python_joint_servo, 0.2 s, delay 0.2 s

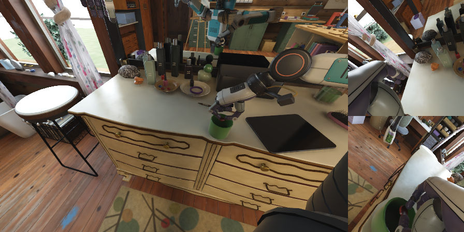R joints 81 112 -79 134 110 -51 -30, 318 -349 956, 0 0 -100, 71 71 0, 0, tips 18 33 104, 18 62 105, 7 33 75, -8 29 68, -17 31 60. L joints 122 2 -77 67 75 -97 63, 577 -105 1238, 0 0 -100, -100 0 0, 93, tips 15 10 122, 21 -103 119, 4 -105 123, -13 -106 119, -28 -102 98. Torso joints 344. Camera 131 -42 1263, 63 -37 -68, -51 -86 0
right.servo_j([1.418, 1.958, -1.382, 2.339, 1.914, -0.892, -0.519])
right.gripper.move(0.000)
right.move_thumb(0.018, 0.033, 0.104)
right.move_index(0.018, 0.062, 0.105)
right.move_middle(0.007, 0.033, 0.075)
right.move_ring(-0.008, 0.029, 0.068)
right.move_little(-0.017, 0.031, 0.060)
left.servo_j([2.123, 0.031, -1.349, 1.162, 1.313, -1.691, 1.095])
left.gripper.move(0.093)
left.move_thumb(0.015, 0.010, 0.122)
left.move_index(0.021, -0.103, 0.119)
left.move_middle(0.004, -0.105, 0.123)
left.move_ring(-0.013, -0.106, 0.119)
left.move_little(-0.028, -0.102, 0.098)
torso.move(0.344)

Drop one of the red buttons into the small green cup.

right.servo_j([1.419, 1.948, -1.368, 2.330, 1.919, -0.905, -0.512])
right.gripper.move(0.001)
right.move_thumb(0.018, 0.031, 0.105)
right.move_index(0.018, 0.063, 0.105)
right.move_middle(0.007, 0.033, 0.073)
right.move_ring(-0.008, 0.029, 0.067)
right.move_little(-0.017, 0.031, 0.059)
left.servo_j([2.123, 0.029, -1.349, 1.158, 1.312, -1.690, 1.092])
